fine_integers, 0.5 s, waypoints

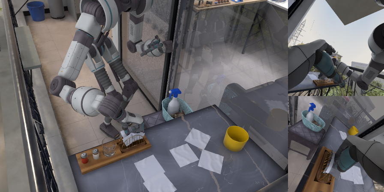R 617 -523 814, 10 -7 -99, 57 82 0, 10, tips 21 36 153, 23 80 156, 9 54 89. L 347 -58 1002, -31 -94 -16, -59 32 -75, 119, tips 21 14 152, 30 -130 154, 6 -130 154. Base. Camera 1095 -1163 1767, -42 63 -65, 80 59 5
61666,-52302,81404,9015,28871,-555,1022,2092,3640,15292,2302,7974,15568,889,5430,8945,34666,-5759,100243,3951,-19596,14847,11900,2139,1358,15192,2987,-12966,15358,577,-13017,15446,0,0,0

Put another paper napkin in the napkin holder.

61614,-52269,85949,9023,28875,-552,1261,2166,3433,15298,2304,8141,15482,887,5466,9177,34634,-5795,100213,3950,-19597,14849,11900,2133,1348,15194,2993,-12955,15362,578,-13005,15450,-14,-38,0
